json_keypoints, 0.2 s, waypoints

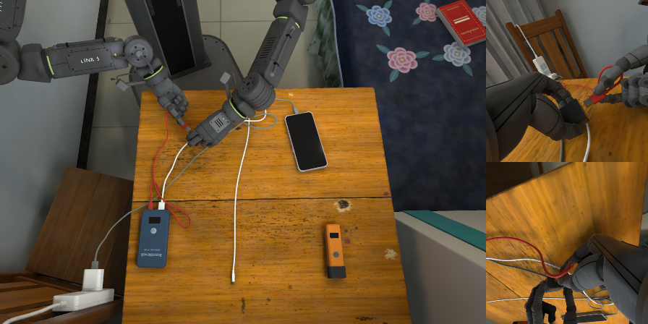R 381 -101 697, 97 16 -20, -22 15 -96, 0, tips 10 32 104, 14 47 105, 6 38 53, -8 36 47, -18 35 43. L 433 -78 691, -19 -46 -87, -42 83 -35, 31, tips 12 -13 105, 20 -57 105, 7 -56 106, -9 -36 47, -18 -35 43. Base. Camera 826 -118 1551, -31 13 -94, 40 91 0
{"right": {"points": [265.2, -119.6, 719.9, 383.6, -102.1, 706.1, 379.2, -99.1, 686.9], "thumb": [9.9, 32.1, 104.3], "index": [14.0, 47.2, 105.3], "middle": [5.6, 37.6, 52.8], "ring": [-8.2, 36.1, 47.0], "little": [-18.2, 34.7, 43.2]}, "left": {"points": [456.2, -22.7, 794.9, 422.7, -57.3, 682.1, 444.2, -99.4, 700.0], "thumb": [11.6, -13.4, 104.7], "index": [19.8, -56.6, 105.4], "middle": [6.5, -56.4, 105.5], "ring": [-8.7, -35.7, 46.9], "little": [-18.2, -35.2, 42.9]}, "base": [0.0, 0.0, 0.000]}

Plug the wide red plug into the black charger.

{"right": {"points": [265.6, -120.0, 719.5, 383.9, -102.5, 705.5, 379.5, -99.2, 686.3], "thumb": [12.3, 36.1, 103.5], "index": [14.5, 43.8, 104.6], "middle": [5.6, 36.6, 55.9], "ring": [-8.2, 36.1, 48.0], "little": [-18.2, 33.7, 45.2]}, "left": {"points": [466.1, -54.1, 805.6, 427.4, -63.7, 691.0, 441.6, -96.8, 694.7], "thumb": [15.6, -38.4, 98.7], "index": [18.1, -44.7, 101.6], "middle": [5.4, -45.1, 101.2], "ring": [-8.8, -35.9, 46.6], "little": [-17.2, -34.3, 43.5]}, "base": [-0.1, 0.1, 0.000]}
